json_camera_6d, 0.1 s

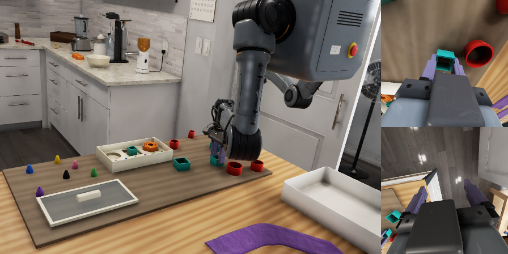R 300 -166 1806, -19 84 50, 79 -17 59, 94. L 108 124 1354, -10 94 34, 56 33 -76, 39. Base. Camera 608, 11 -93 -34
{"right": {"position": [0.300, -0.166, 1.806], "rotation": [-0.581, -0.512, 0.633, 0.791, -0.170, 0.588], "gripper": 0.094}, "left": {"position": [0.108, 0.124, 1.354], "rotation": [0.824, -0.108, 0.556, 0.557, 0.335, -0.760], "gripper": 0.039}, "base": [0.000, 0.000, 0.000]}

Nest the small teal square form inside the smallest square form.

{"right": {"position": [0.300, -0.166, 1.806], "rotation": [-0.581, -0.512, 0.633, 0.791, -0.170, 0.588], "gripper": 0.094}, "left": {"position": [0.108, 0.094, 1.343], "rotation": [0.824, -0.108, 0.556, 0.557, 0.335, -0.760], "gripper": 0.034}, "base": [0.000, 0.000, 0.000]}
